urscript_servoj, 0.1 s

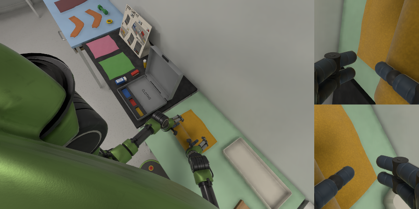R joints -35 -26 102 -2 -45 69, 403 -100 120, 85 -15 -51, 33 -61 72, 28, tips 0 -24 146, 12 21 146, -12 21 146. L joints -14 -14 93 12 -67 -17, 462 66 103, 69 -46 -57, -56 17 -81, 23, tips 0 19 145, 12 -21 146, -12 -21 146. Torso joints 818. Base. Camera 88 31 1005, 41 22 -88, 48 -88 0
servoj([-0.6174, -0.4526, 1.7752, -0.0382, -0.7791, 1.1956]) # right
rq_move(199) # right
set_thumb([0.000, -0.024, 0.146]) # right
set_index([0.012, 0.021, 0.146]) # right
set_middle([-0.012, 0.021, 0.146]) # right
servoj([-0.2415, -0.2453, 1.6310, 0.2102, -1.1653, -0.2921]) # left
rq_move(208) # left
set_thumb([0.000, 0.019, 0.145]) # left
set_index([0.012, -0.021, 0.146]) # left
set_middle([-0.012, -0.021, 0.146]) # left
set_torso([0.818])
set_base([0.000, 0.000, 0.0000])

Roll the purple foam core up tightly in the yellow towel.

servoj([-0.8578, -0.4882, 1.7934, -0.2155, -0.7903, 1.5273]) # right
rq_move(205) # right
set_thumb([0.000, -0.022, 0.145]) # right
set_index([0.012, 0.021, 0.147]) # right
set_middle([-0.012, 0.020, 0.146]) # right
servoj([-0.2741, -0.1382, 1.5332, 0.2016, -1.1697, -0.2564]) # left
rq_move(198) # left
set_thumb([0.000, 0.025, 0.147]) # left
